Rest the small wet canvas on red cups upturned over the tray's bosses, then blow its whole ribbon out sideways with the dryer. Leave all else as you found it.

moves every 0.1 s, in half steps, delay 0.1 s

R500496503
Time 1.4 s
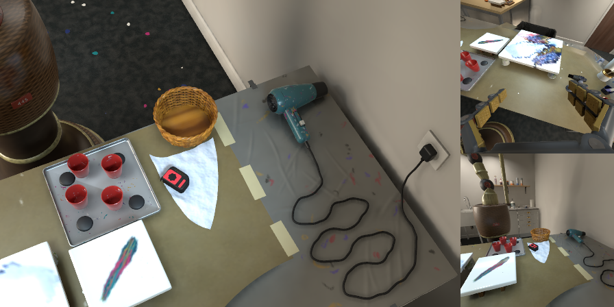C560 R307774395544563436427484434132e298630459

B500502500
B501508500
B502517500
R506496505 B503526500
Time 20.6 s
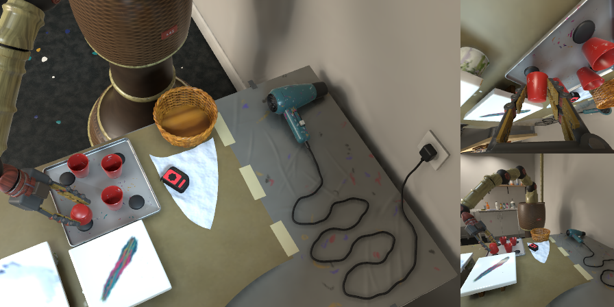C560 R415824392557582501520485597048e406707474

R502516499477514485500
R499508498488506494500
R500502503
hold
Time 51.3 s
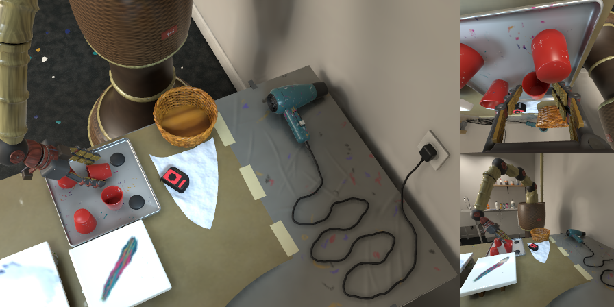C560 R422832426555580523461500592071e405691468

R502494503493500515500
R505490504487500529500
R505490504483500542500
R506488505480500548500
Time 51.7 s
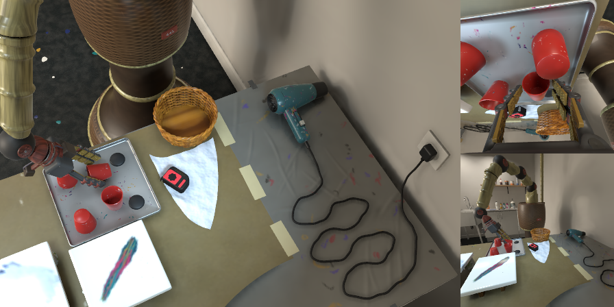C560 R422832426546587519461500592071e409684470

R506490505480500551500
R505492504480500548500
R505494504481500543500
R505496504484500536500
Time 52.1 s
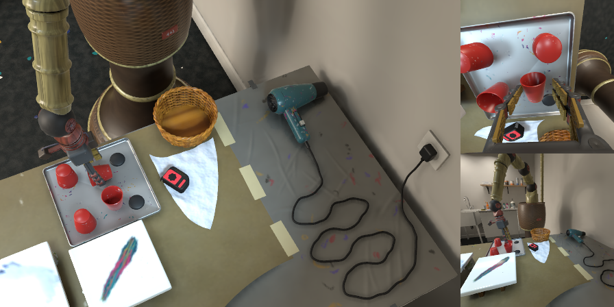C560 R423830427512599505461500592071e424669473

R506496501486500532500
R506496501488500528500
R505498504489502525500
R503498505490502524500
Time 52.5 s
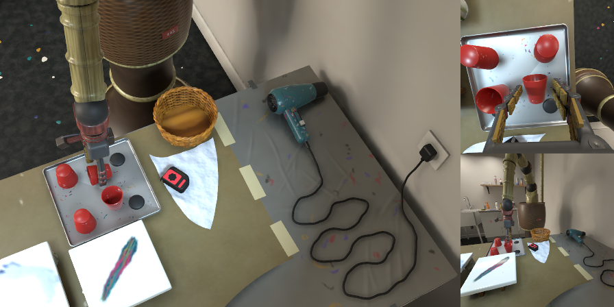C560 R424830427488599495461500592071e436666475

R503498505490500524500
R502498503487500529500
R503500505486500535500
R505502507483502542500
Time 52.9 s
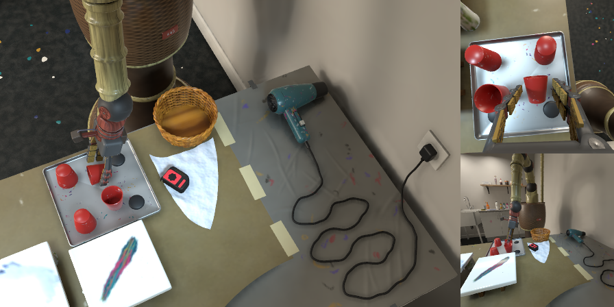C560 R425831428469594487461500592071e445670480

R505502504480502548500
R504504502477500551500e578574499
R504502502478500548500
R502502503482500537500
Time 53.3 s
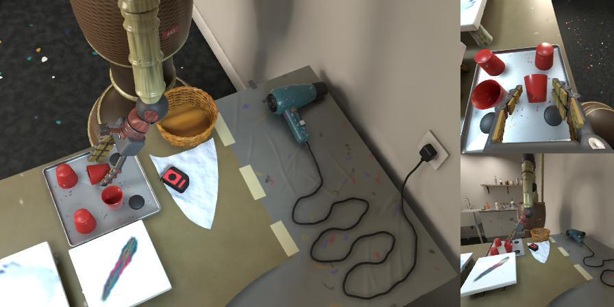C560 R426831428444580477462500592071e459682484

R501498504489500525500
R499498506495500513500
hold
hold
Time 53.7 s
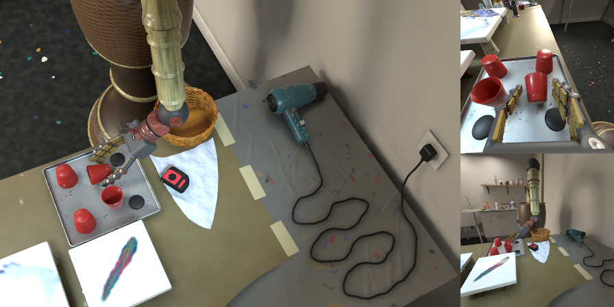C560 R427833428427561469461500592071e467691483

R500496503500500500473
hold
hold
hold
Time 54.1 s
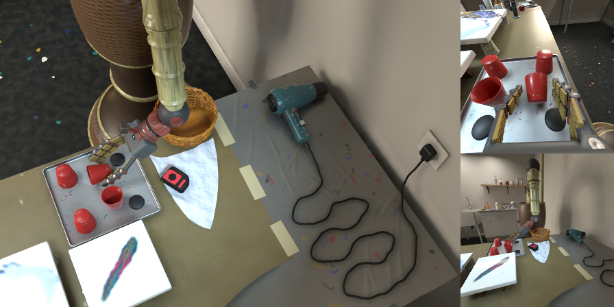C560 R427832428427561469461500592071e467692483

hold
hold
hold
hold
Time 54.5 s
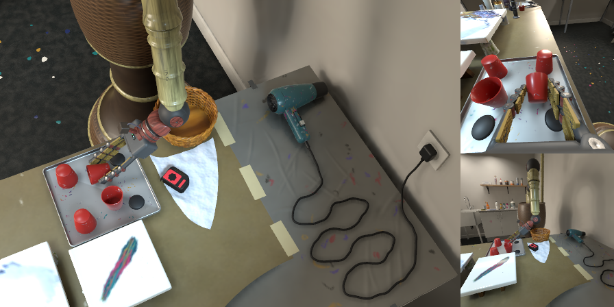C560 R427832428427561469461500592050e467692483

hold
R500490503497504500500
R501480504493508497500
R503470505480522492500
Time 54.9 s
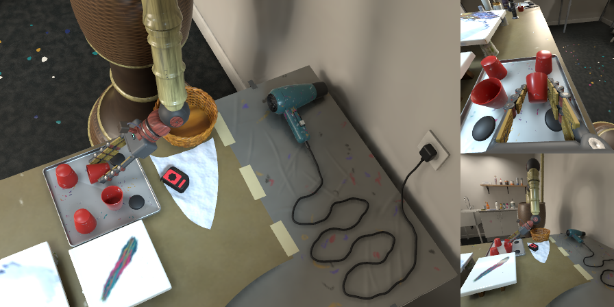C560 R426832428426560470463502593048e467691483

R507466510462540485500
R509472513444558481500
R512478516432572477500
R512482516427580476500
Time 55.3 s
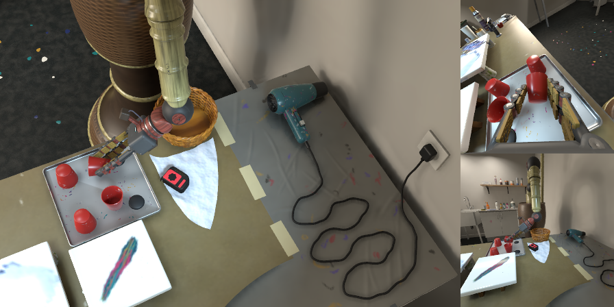C560 R428826430424560475498536593048e468688486

R512484516425582477500
R513488518424582480500
R513490518424582483500
R513492515424582486500
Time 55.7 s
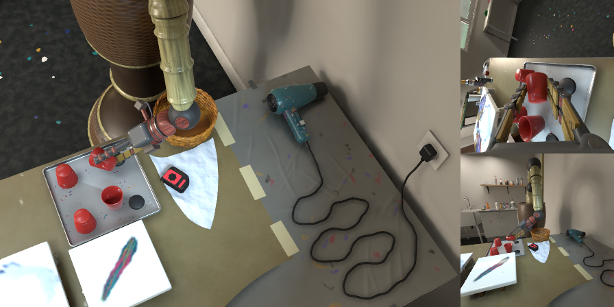C560 R431824433422561488551574544048e469688488

R512494516424582490500
R510494515424582493500
R510496515424584493500
R512498513425586495500
